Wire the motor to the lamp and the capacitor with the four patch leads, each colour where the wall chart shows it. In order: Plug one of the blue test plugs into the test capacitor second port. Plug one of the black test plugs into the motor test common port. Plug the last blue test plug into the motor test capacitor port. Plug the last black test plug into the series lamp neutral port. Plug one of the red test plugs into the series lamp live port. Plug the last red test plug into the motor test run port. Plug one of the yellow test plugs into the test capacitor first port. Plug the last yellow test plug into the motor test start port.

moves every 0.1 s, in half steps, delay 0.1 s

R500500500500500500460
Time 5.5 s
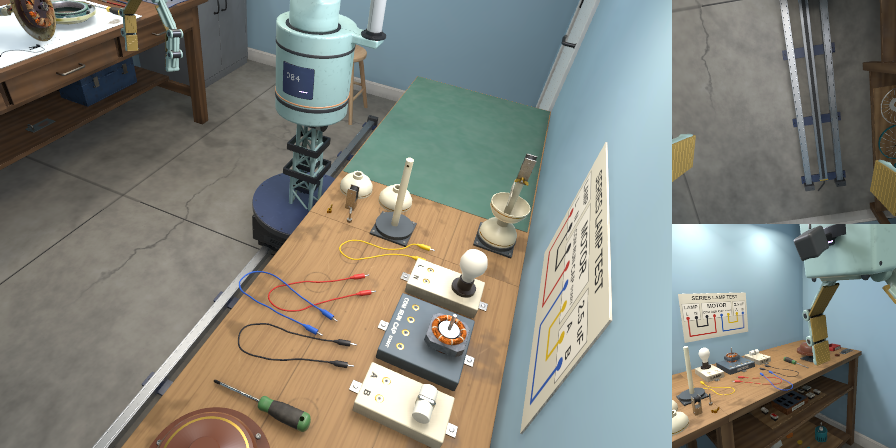C541 R389633558492599485576496435176e440451619

R508500497500490503460
R520500491502474507460
R536500482502454513460
R550500473503436517460
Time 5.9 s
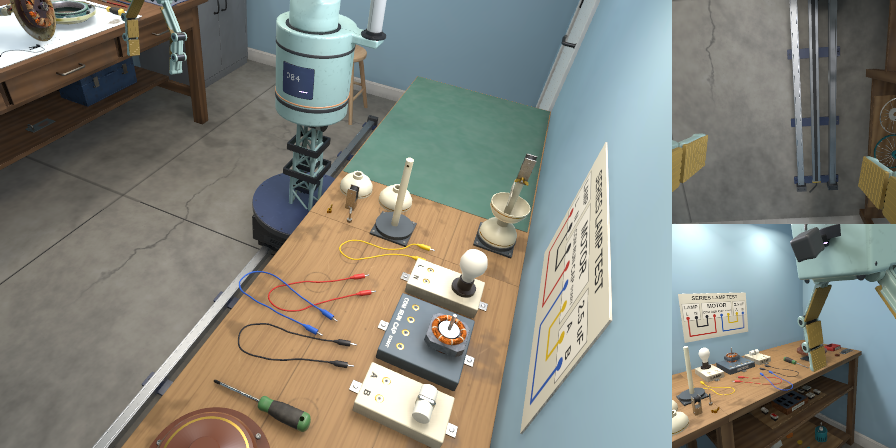C541 R392633557491598484584499446151e442451618

R567502467503426520460
R581504461502422521460
R594506457499426521460
R604508450495438517460
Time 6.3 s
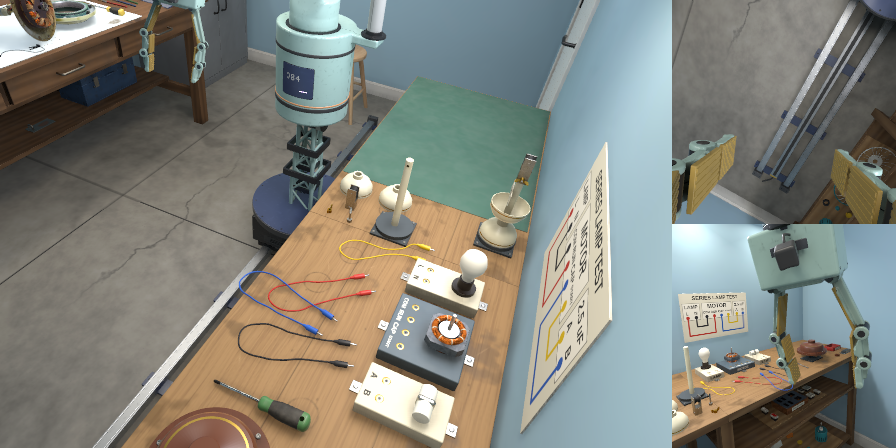C541 R410634548484596479598518506093e454449614

R609510447492448511460
R612514447489452509460
R618520447489454509460
R626528444489454509500
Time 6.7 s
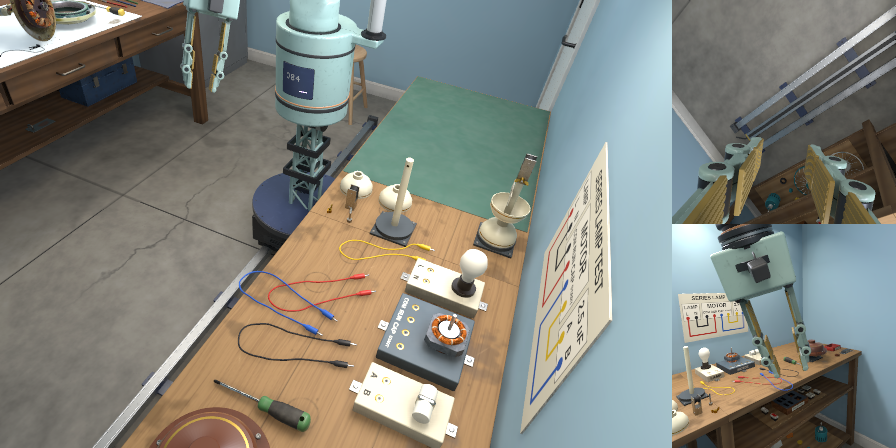C541 R432635537486593467587528541035e464449609

R622530445490446513500
R609524452490432516500
R595522456490424519500
R585522460491418521500
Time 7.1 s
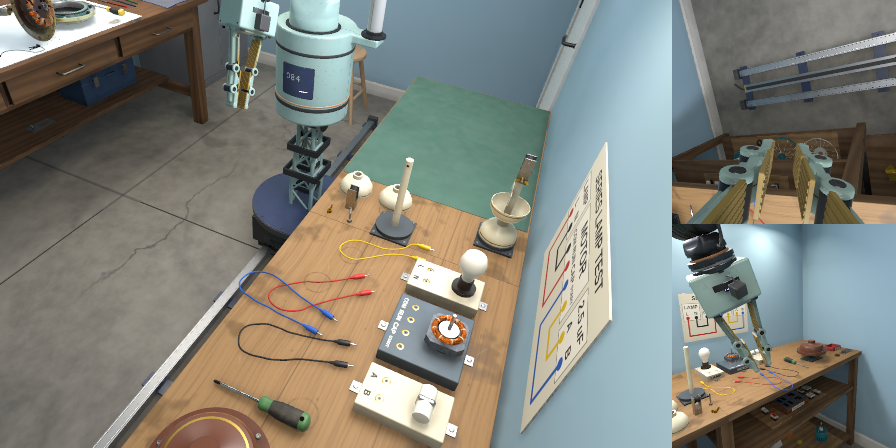C541 R454640527490590458559540571024e472451600

R577522463492416523500
R573522464491416524500
R574522463488416524500
R574524463486418523500
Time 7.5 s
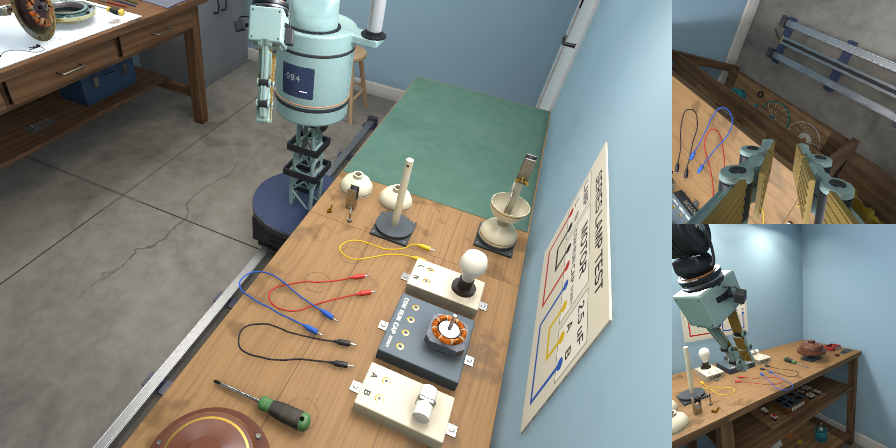C541 R473645518502586449490550586024e477458589

R574524463485418524500
R574526463482418524500
R576526462479418524500
R576528462476420522500
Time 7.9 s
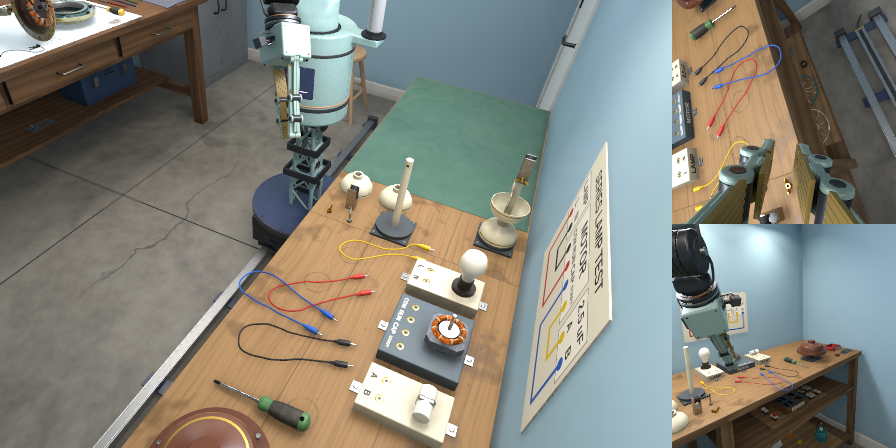C541 R490650510517582446433550555024e479465578

R576530462474422522500
R576532462471422522500
R577534460466422521500
R576534462465422519500
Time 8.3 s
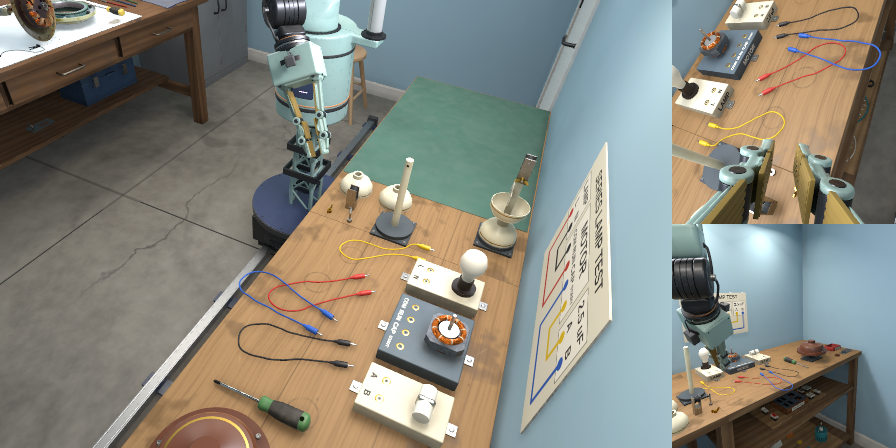C541 R508657502535576445408540496024e480476565

R575536459461424518500
R577536460457426516500
R570534465459434514500
R560530469462444511500
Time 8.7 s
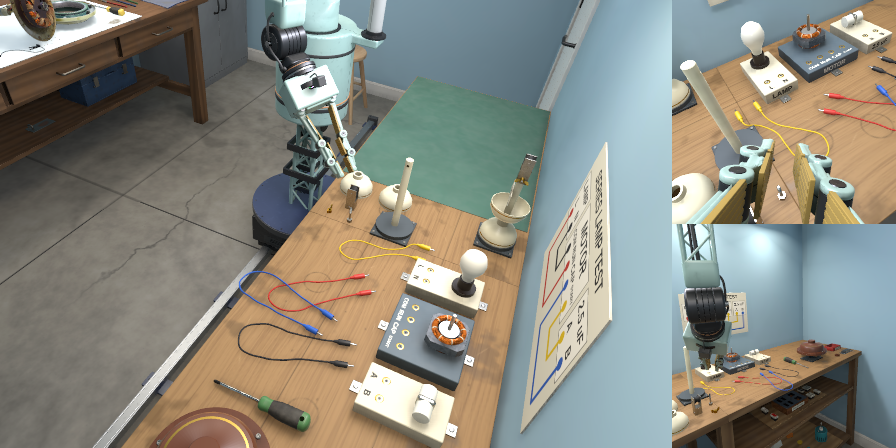C541 R525664494554567449422517440024e481490551

R546524475468456508500
R531520480475470503500
R517512485483482500500
hold
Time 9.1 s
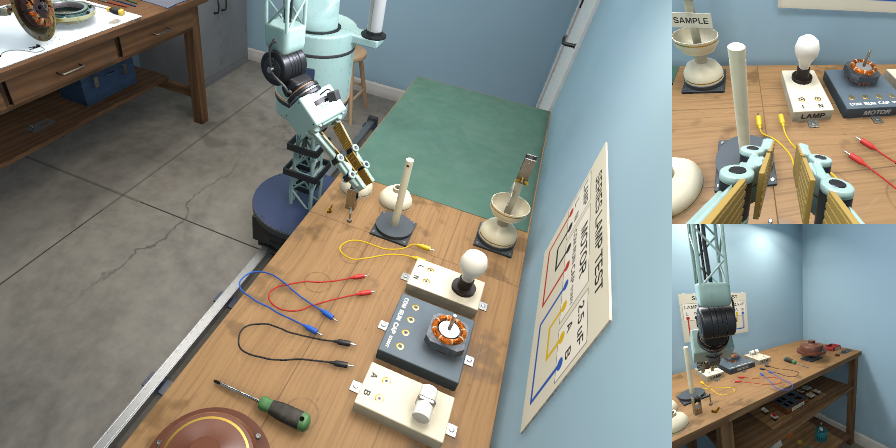C541 R533668490563561452439501421024e481498545

R497500497
hold
hold
hold
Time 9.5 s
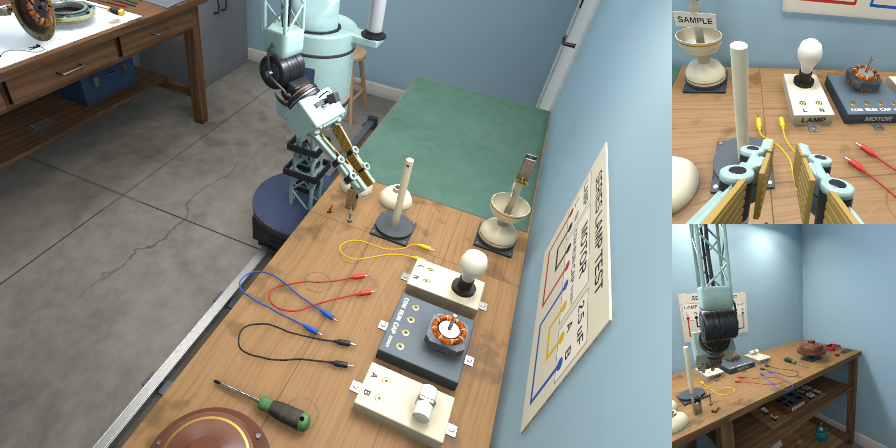C541 R533669490564560452440500420024e481500544

B501500500
B506500500
B516500500
B527500500
B538500500
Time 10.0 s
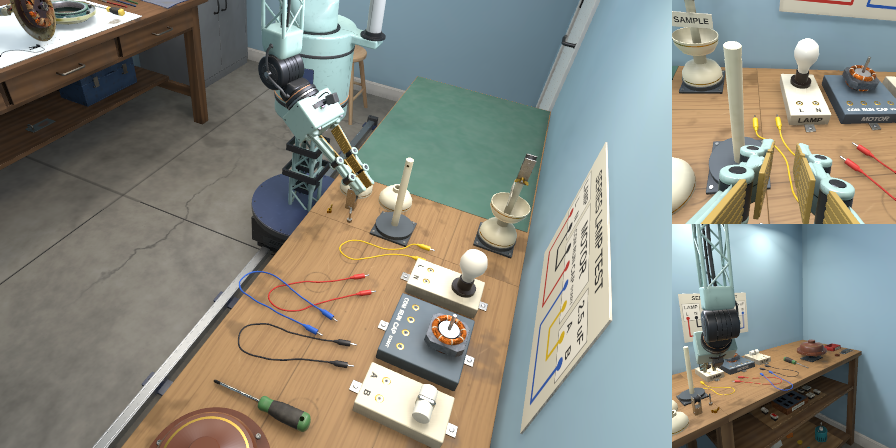C541 R531668486564560452440500420024e478501538

B546500500
B553500500
B558500499
B561500499
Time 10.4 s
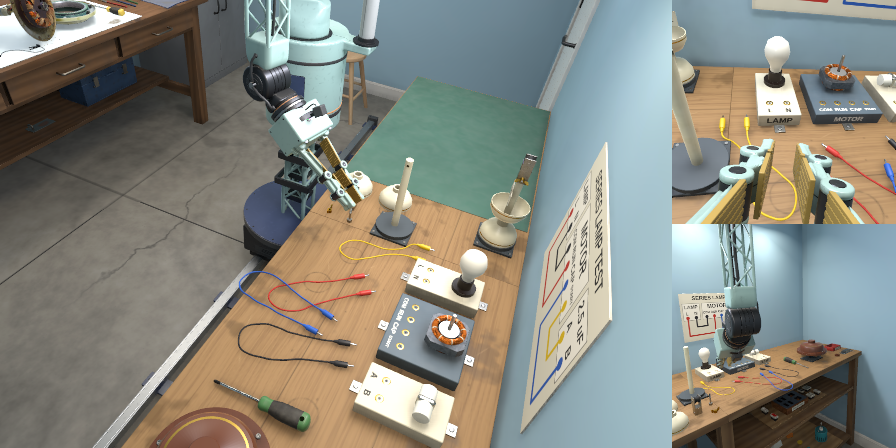C541 R523669466564560452440500420024e469501517

B562500500
B561500500
B559500500
B555500500
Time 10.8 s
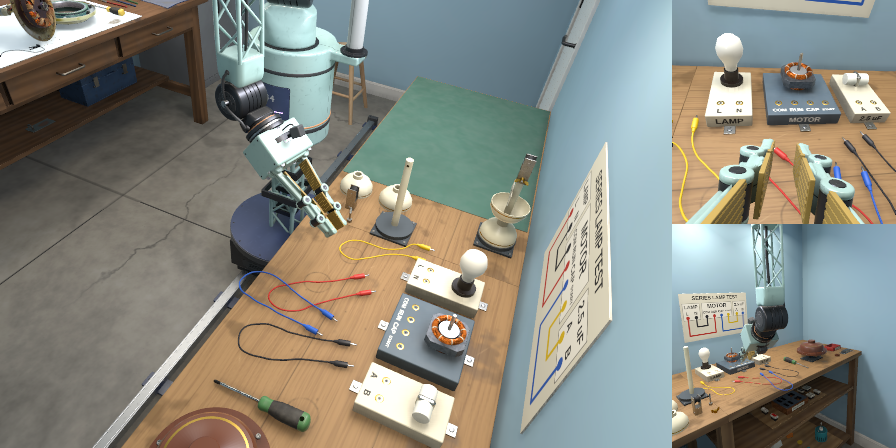C541 R513669444564560452440500420024e460501499

B549500500
B540500500
B531500500
B522500500
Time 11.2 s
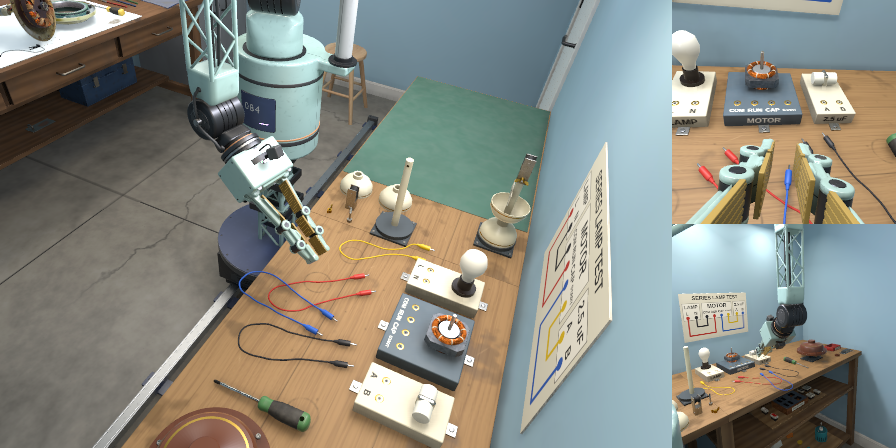C541 R503669423564560452440500420024e450501476

B511500500
hold
hold
hold
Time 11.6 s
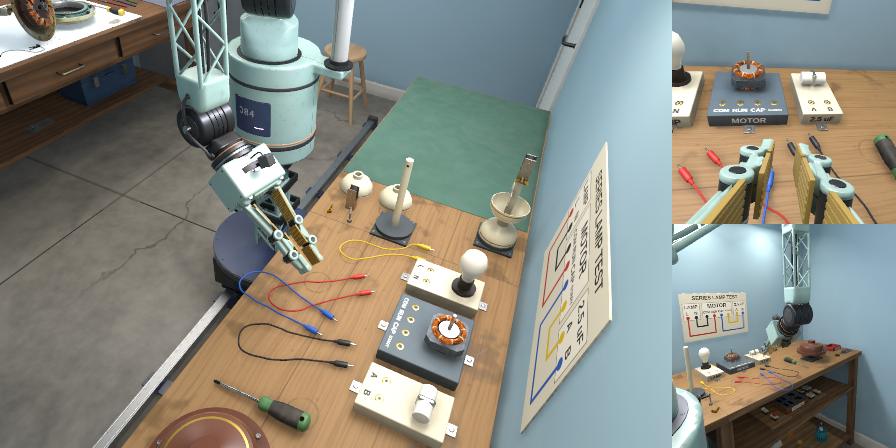C541 R502669419564560452440500420024e449501473

hold
hold
R504512498
R511526497
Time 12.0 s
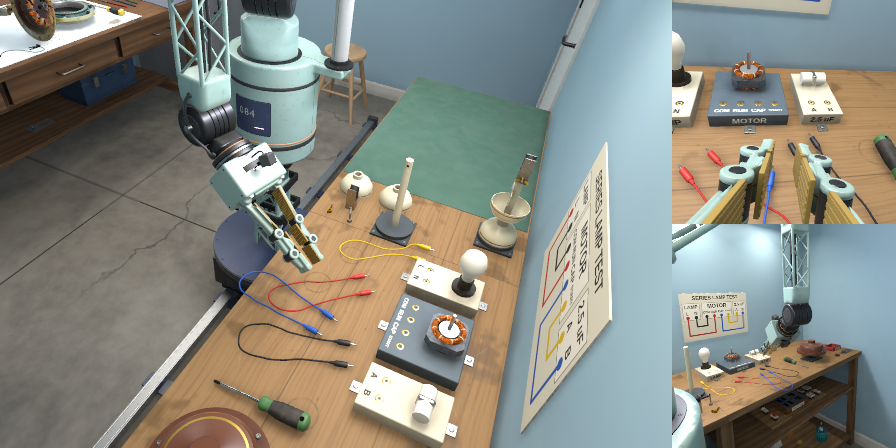C541 R502669419564560452440500420024e450501473

R518542493
R522552491
R525560491
R525564491500502500500
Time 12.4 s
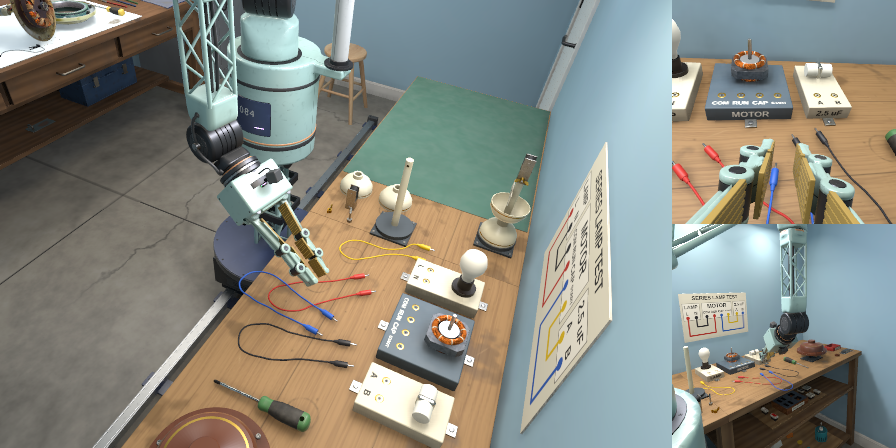C541 R507681417564560452440500420024e453512466

R522564491
R520564491
R515558493
R511548494499502501500
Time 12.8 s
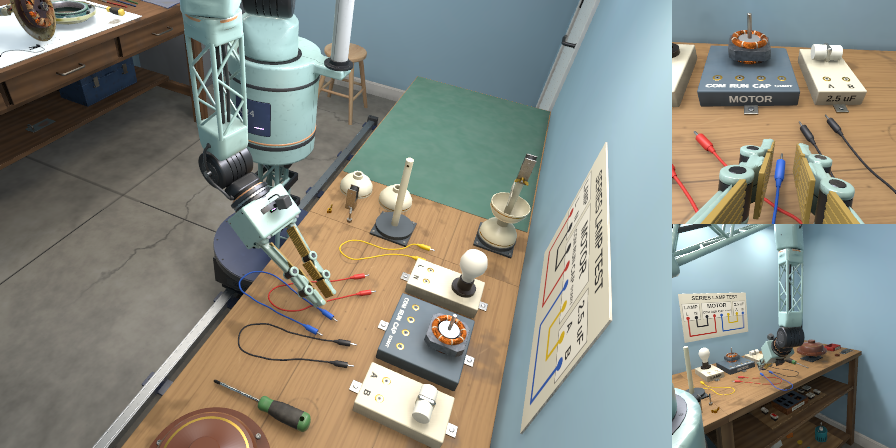C541 R511694415564560452440500420024e457526458

R506536497
R504526498
R501514499
hold
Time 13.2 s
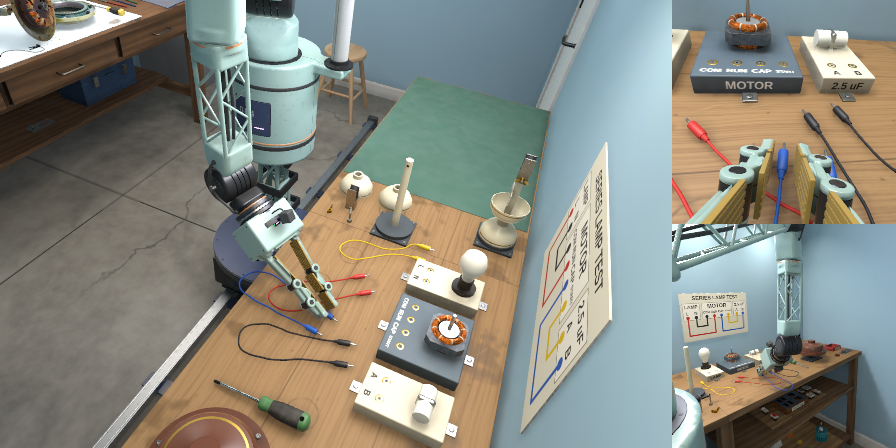C541 R512700415564560452439500420024e458531456

hold
hold
R500500500500500500476
hold
hold
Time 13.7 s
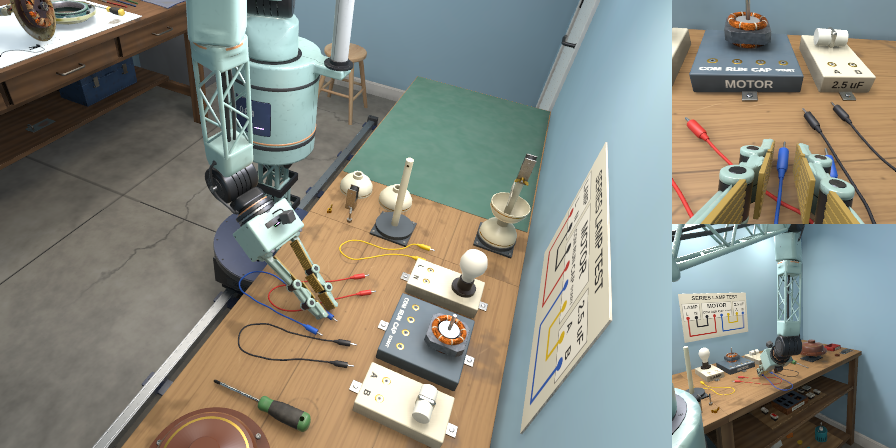C541 R512700415563560451439500421020e459532456

hold
hold
hold
R500498500
R499486501501502501500
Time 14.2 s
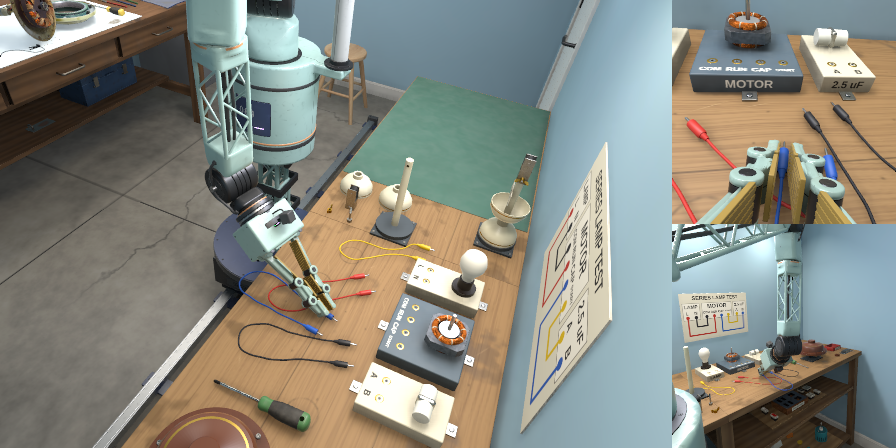C541 R512700415563560451439500421011e459531456

R494472503501504501500
R492454506503508503500
R490440504506512503500
R492424503510522504500
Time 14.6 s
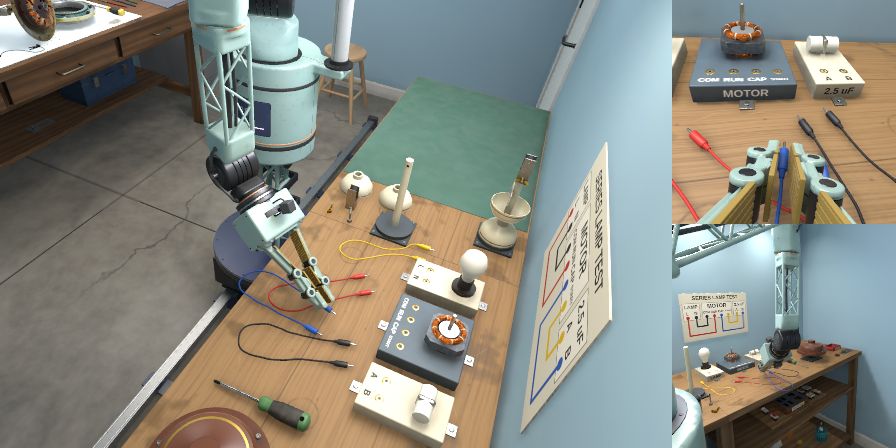C541 R511691416560562449435501424011e460521461

R490416499516534507500
R496416490521550507500
R498418479527564504500
R502434472528572499500
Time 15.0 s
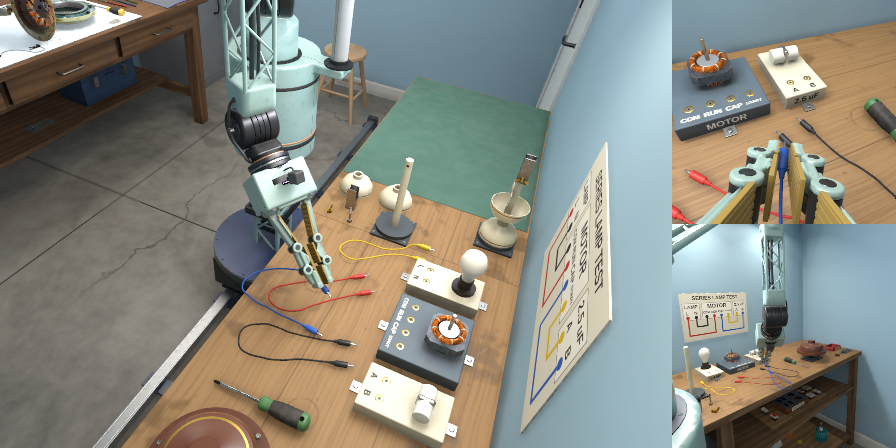C541 R509673414540571442413510452011e474496477

R505448469525576494500
R508464463524578487500
R509472459524580481500
R512480456522578474500
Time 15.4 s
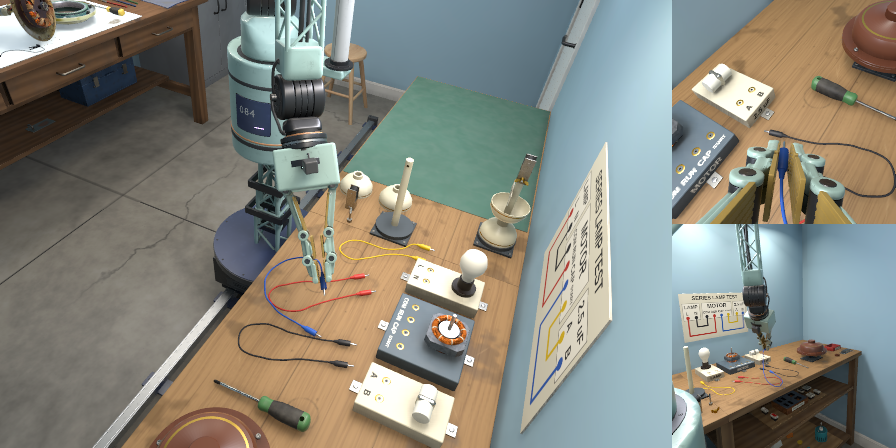C541 R509665407518579441403523501011e487485487

R515486456519574471500
R514492450518566470500
R516496446518554470500
R516500437519544468500
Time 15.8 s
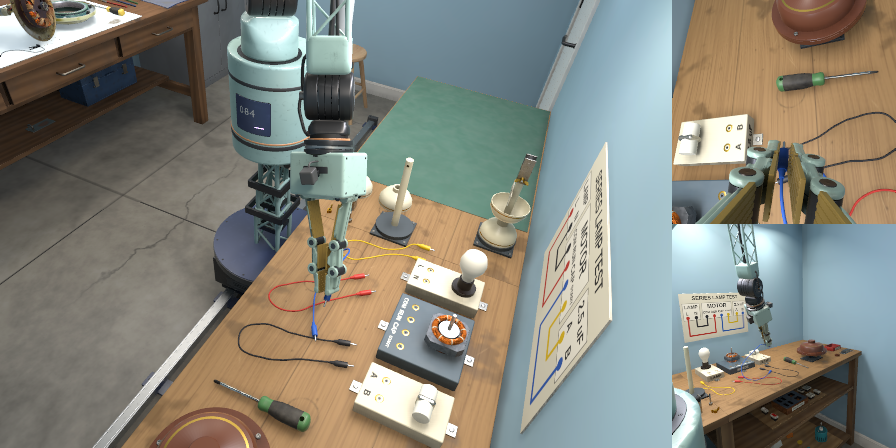C541 R513663395506586450428538558011e494484490

R521506429521532470500
R527512420525528468500
R535512417526538461500
R537516427527550454500
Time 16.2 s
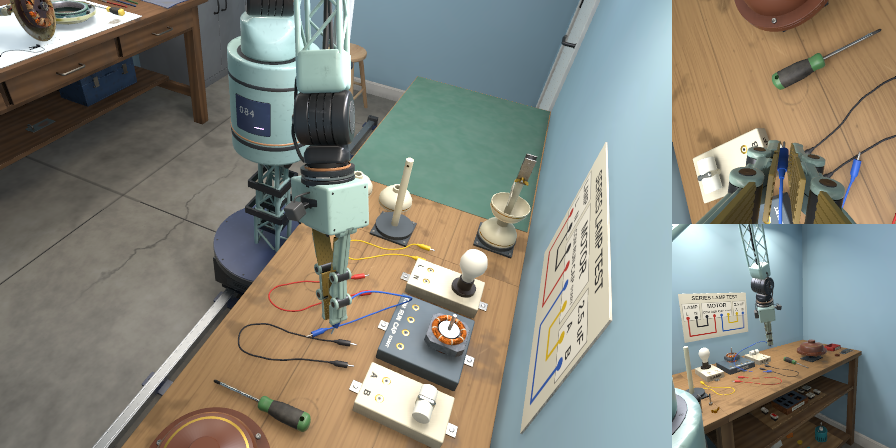C541 R517666380515593465456538582011e489494480

R537524438526558447500
R537530450524558446500
R537536455526558444500
R539542460527554446500
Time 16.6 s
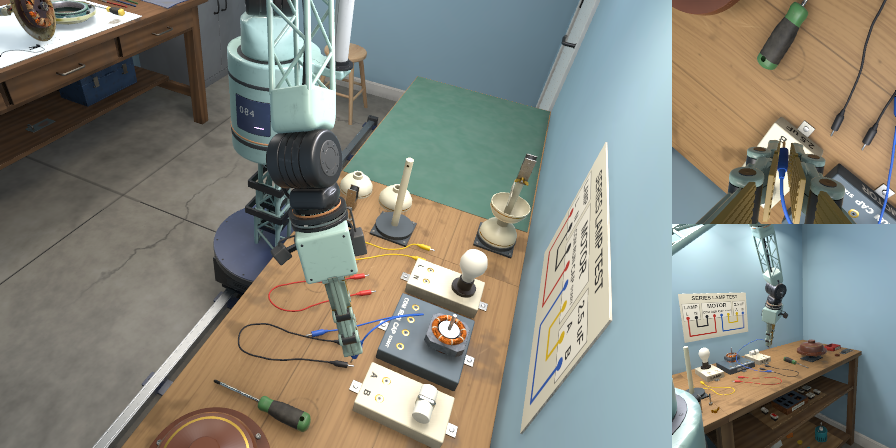C541 R525671370533591473503527596011e486504472

R539548465524546451500
R536548471519536460500
R529542481509524473500
R520536488504512484500
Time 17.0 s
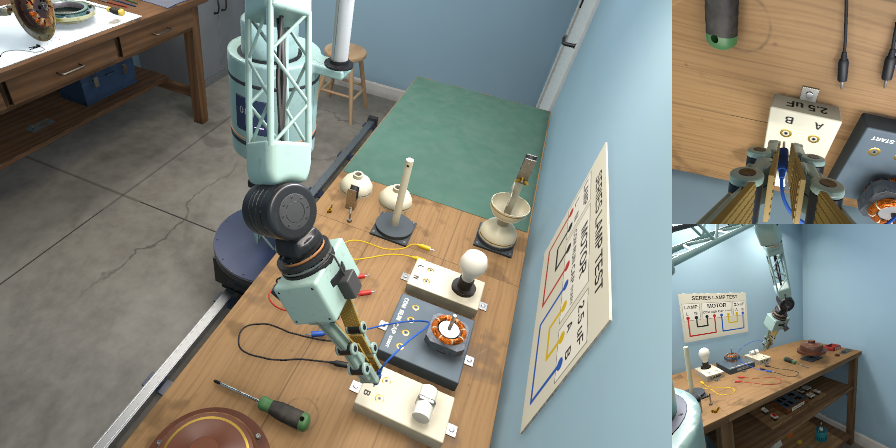C541 R534682363552582476539502592011e480523460

R510520496
hold
R499500501
hold
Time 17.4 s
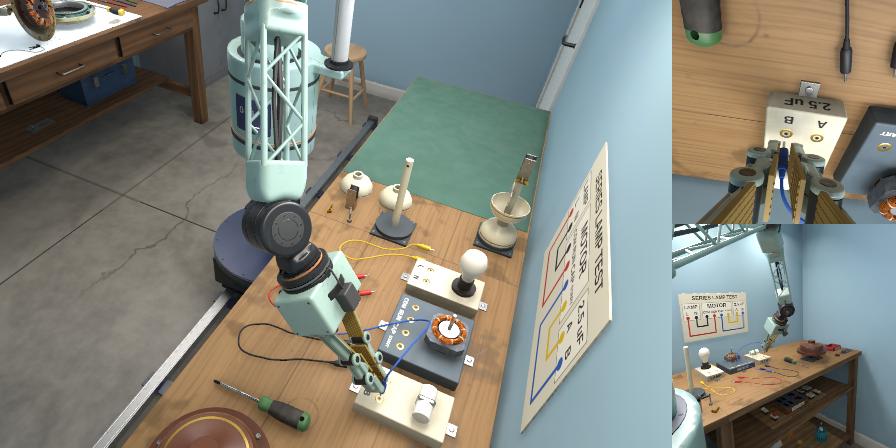C541 R535684363554580475541501591011e480526459

hold
R500502500503500500500
R501506499507500501500
R501512499509500503500
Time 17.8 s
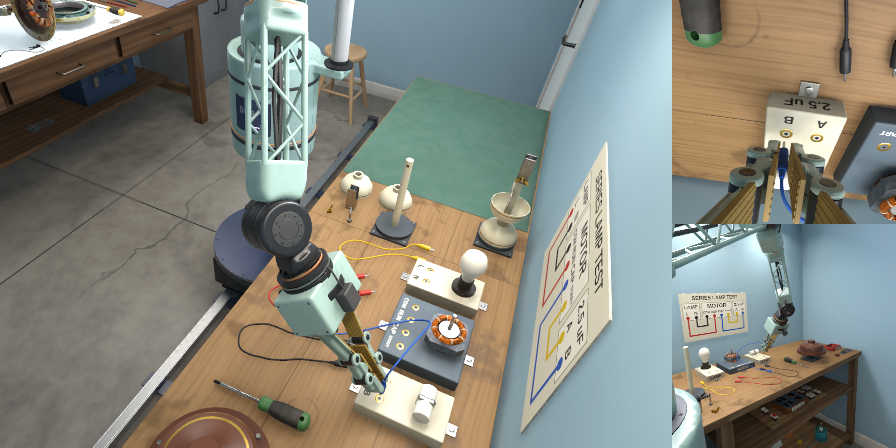C541 R535685362554581477541498591011e481527459

R501514501
R500512500
R500510500
R500512500
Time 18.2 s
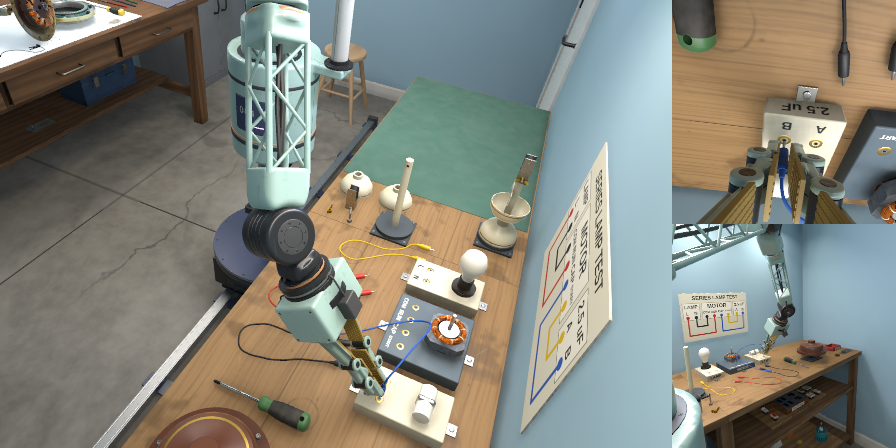C541 R535687362553582479541497591011e481530458

R500512500
R500510500
R500514500
R500518500
